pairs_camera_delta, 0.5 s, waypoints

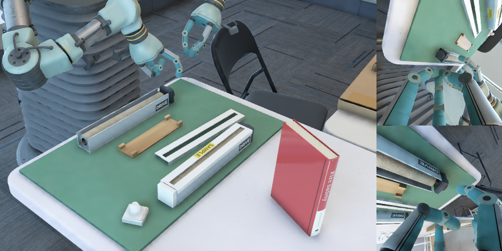R -74 -138 1309, 39 66 64, 49 -74 46, 65, tips 0 28 102, 41 23 147, -41 23 147. L 8 -226 1371, -45 89 -3, 45 20 -87, 0, tips 0 7 146, 7 -4 147, -6 -5 147. Camera 727, 2 -82 -57

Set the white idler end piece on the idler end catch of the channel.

R: position x=-10 y=+20 z=-47 rotation rx=-17.2 ry=-10.8 rz=-11.4 grip=+1 thumb thumb_x=+0 thumb_y=+0 thumb_z=+0 index index_x=+0 index_y=+1 index_z=+0 middle middle_x=+0 middle_y=+0 middle_z=+0 | L: position x=+0 y=+1 z=+0 grip=+1 thumb thumb_x=+0 thumb_y=-3 thumb_z=-1 index index_x=-4 index_y=+2 index_z=-3 middle middle_x=+5 middle_y=+1 middle_z=-3
